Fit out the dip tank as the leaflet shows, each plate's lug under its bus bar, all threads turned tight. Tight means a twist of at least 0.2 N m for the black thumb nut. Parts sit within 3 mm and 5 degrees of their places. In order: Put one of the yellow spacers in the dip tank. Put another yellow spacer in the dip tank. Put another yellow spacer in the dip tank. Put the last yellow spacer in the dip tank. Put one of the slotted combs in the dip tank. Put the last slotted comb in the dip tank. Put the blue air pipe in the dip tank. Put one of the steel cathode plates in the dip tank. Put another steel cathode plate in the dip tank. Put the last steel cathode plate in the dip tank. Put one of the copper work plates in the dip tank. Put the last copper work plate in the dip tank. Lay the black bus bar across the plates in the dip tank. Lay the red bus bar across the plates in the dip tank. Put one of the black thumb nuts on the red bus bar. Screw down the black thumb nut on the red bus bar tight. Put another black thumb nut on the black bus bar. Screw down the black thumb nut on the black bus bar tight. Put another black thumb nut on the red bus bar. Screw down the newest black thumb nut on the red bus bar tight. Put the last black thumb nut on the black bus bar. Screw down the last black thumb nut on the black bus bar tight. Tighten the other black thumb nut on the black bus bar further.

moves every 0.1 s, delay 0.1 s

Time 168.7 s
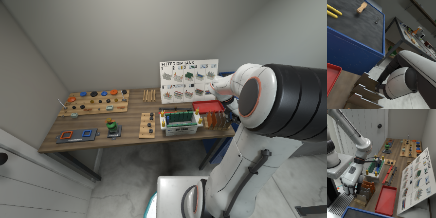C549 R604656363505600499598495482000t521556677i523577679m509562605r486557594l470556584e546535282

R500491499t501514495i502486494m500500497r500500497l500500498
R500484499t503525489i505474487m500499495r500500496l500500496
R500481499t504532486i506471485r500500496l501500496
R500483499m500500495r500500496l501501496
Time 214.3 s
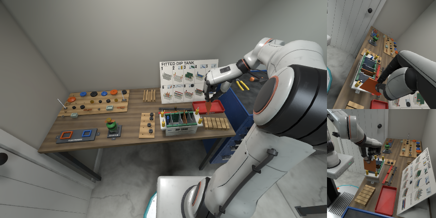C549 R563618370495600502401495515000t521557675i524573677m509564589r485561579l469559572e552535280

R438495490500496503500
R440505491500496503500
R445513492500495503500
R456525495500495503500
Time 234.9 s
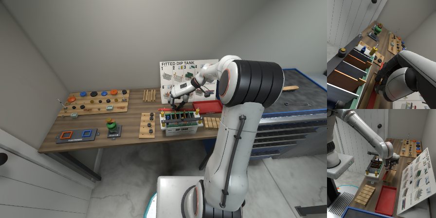C549 R525654391493600501400493503004t521552676i534580678m508576677r486557586l470557577e548545304

R503452483500495500500
R505463475500494500500m500497499r499501497l500501497
R507477470499494500500
R507488469498495500500r499502498
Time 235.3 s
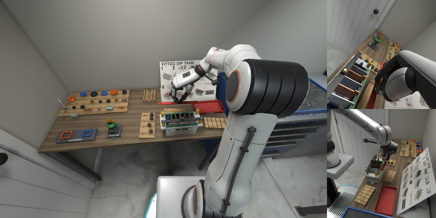C549 R526633384493600501400493496004t521552676i534580678m508576677r486558582l470559574e547539294

R505499476498497500500
R503504486
R502504494t500512497r500502499
R501501498
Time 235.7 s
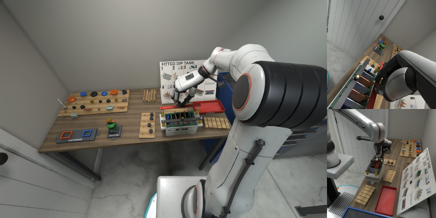C549 R528632375493600500401493492004t521552676i534580678m508576677r486560580l469559573e546537287

hold
hold
R501499500499501500500
R502499500499502501500
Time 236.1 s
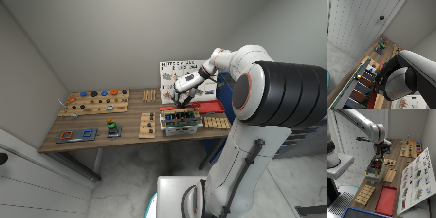C549 R529632374493600500401493492004t521553677i534580678m508576678r486561580l469559573e546537287

R502501499
R501503499
R500502499
hold
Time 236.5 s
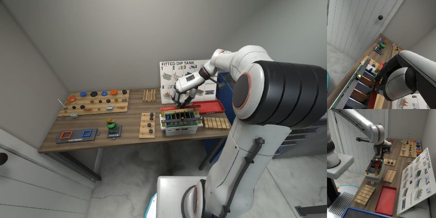C549 R529633375492600499401492493004t521553677i534580678m508576678r486561580l469559573e547537288

hold
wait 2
R500498499500501500500
R500498499500502500500
hold
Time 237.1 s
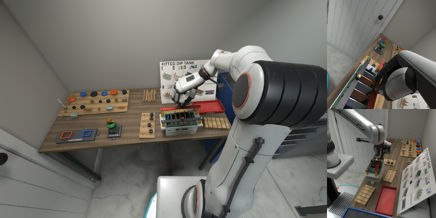C549 R529633375492600499401492494004t521553677i534580678m508576678r486561580l469559573e547537288

R500499499
R500501499
R500503499
R500505498
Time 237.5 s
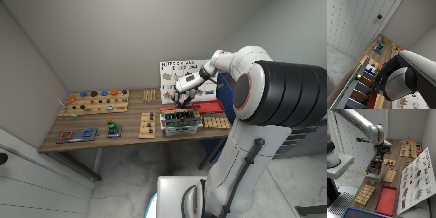C549 R529634375492600499400492495004t521553677i534580678m508576678r486561580l469559573e547537288

R500505498
R501506499
R501508499
R500509499
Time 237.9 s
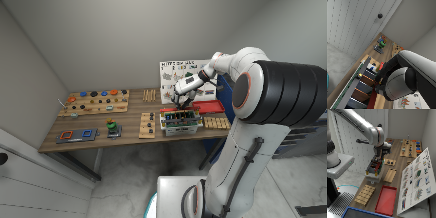C549 R529636374492600499400492495004t521553677i534580678m508576678r486561580l469559573e547537289

R500507499
R500503499
hold
Rt501511496i498492497m500498499
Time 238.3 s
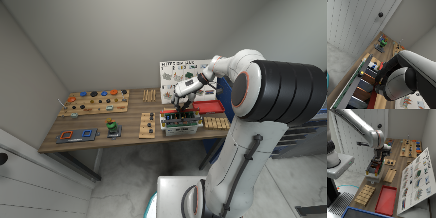C549 R529640374492600499400492495004t521553677i534580678m508576678r486561580l469559573e547538290

hold
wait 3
R501498499
hold
hold
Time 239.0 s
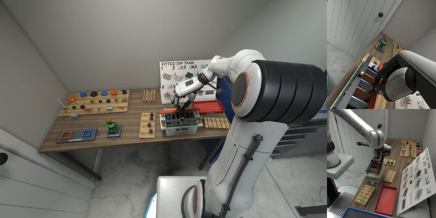C549 R529640374492600499400492495004t521553676i534580678m508577678r486561580l469559573e547538290

hold
R500499499t501506499i499496499m500499500
Rt501500500i500499500m500499500
Rt500499500i500501500m500501500
Rt500498500i500501500m500502500
Ri500502500m500503500
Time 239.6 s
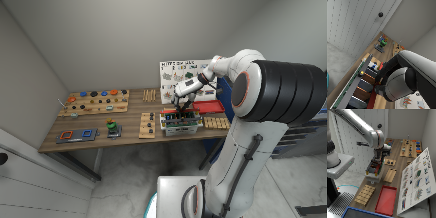C549 R529640374492600499400492495007t521551677i534581679m508577678r486561580l469559573e547538290

Rt500498500i500503500m500503500
Rt500494500i500507500m500509500r500499502l501498503
Rt500495500i500505500r500497509l501496505
Rt500497500i500503499r500499507l501498507
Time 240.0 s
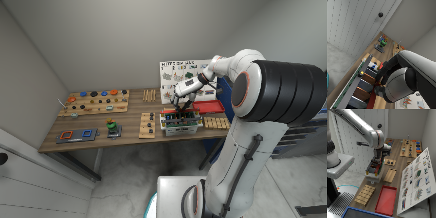C549 R529640374492600499400492495013t521548677i534585679m508582678r486561580l469559573e547538290

Rr500499504l500499504
Rr500500503l500500502
Rm501500500l500500502
R500494499r500500503l501500502
R500485499r500500503l501500502
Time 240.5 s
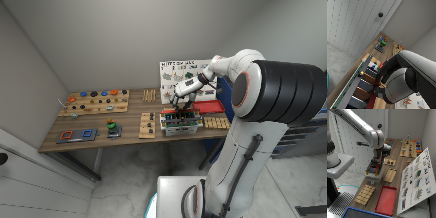C549 R529640374492600499400492495021t521545677i534587678m509588678r486558589l469556580e547538290

R498477498501502500500t500494500i500506500m500506500r500500503l501500502
R495472497500504499500m500507500l500500503
R487475494500509499500r500499502
R477486491500515498500
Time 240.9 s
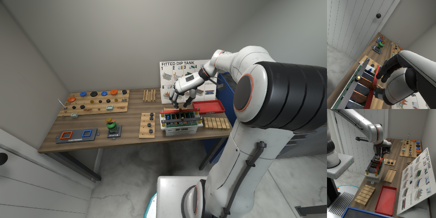C549 R528631374493600499400493498029t521541677i534592678m509592678r486558592l470556583e546536285

R464495485500519497500i500501500r500499501l501500501
R451498479500521496500
R444499475500519497500
R442500473501514498500
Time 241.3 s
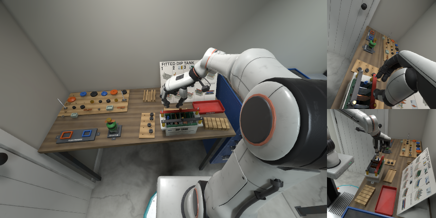C549 R516628370496600500402497520033t521539677i534594678m509594678r486557594l470556584e541532268

R446507474501509499500
R454518477501506500500
R466533484501504501500
R479547489500503502500
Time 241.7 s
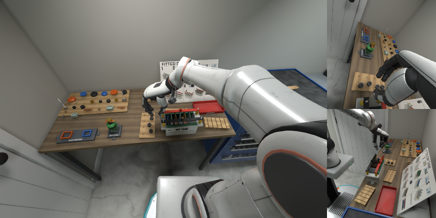C549 R490631359501600500408501540034t521539677i534594678m509594678r486557594l470556585e542532256

R490555494
R497556497
R501547499501500501500
R502534499
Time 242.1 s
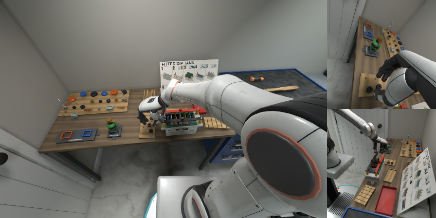C549 R484653356500600499409501542034t521539677i534594678m509594678r486557594l470556585e539532265

R502518499
R502507499
hold
hold
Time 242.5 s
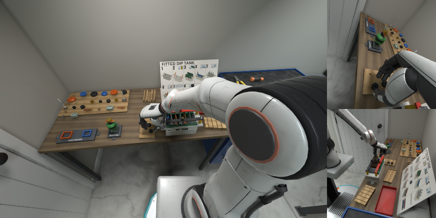C549 R484663356500600500409500542034t521539677i534594678m509594678r486557594l470556585e538533271

hold
R500505500
R500511500
R501514500
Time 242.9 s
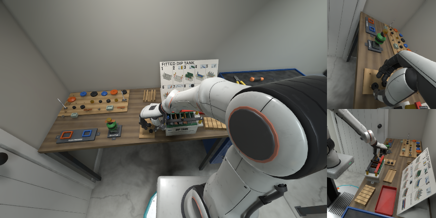C549 R484663356500600500409500542034t521539677i534594678m509594678r486557594l470556585e537533272

R501514500
R501512500
R501510500t500503500i500498500m500497500
R501505500t500505500i500496500m500494500
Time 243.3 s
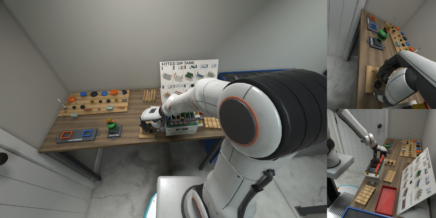C549 R484670356500600500409500542034t521539677i534594678m509594678r486557594l470556585e536534276

R501501499t500505500
R501501498500500499500t500505500i500496500m500495500
R501501499t500504500i500496500m500495500
Rt500499500i500496500m500495500
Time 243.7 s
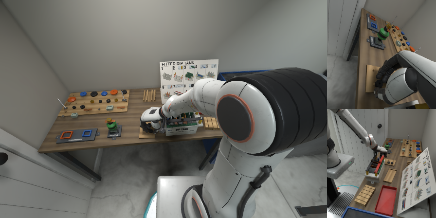C549 R484671356500600500409500542024t521544677i534590678m509589678r486557594l470556585e536534277

R501501499500500500500i500496500m500495500
Ri500495500m499500500
Ri500495500m500501500
R502501499i499495500
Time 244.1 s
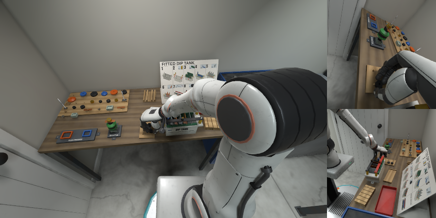C549 R483671356500600500409500542021t521543677i534586678m509584678r486557594l470556585e536534277

Ri499494500
Rt501507499i499497499m500497499
Rt502517495i499494497m499493497r500500496l500500497
Rt503525492i498490495m499489495l501500496
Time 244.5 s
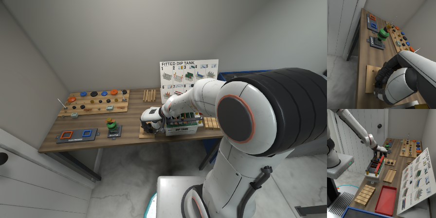C549 R484671356500600500409499542020t521543677i534583679m509585678r486557594l470556585e536534277

R501500499t503525492i498488496r500500496
R500491499t502524492m500491496r500500496l501501496
R500480500i497488496r500500496
R501464500i497487495r500500496l501501497
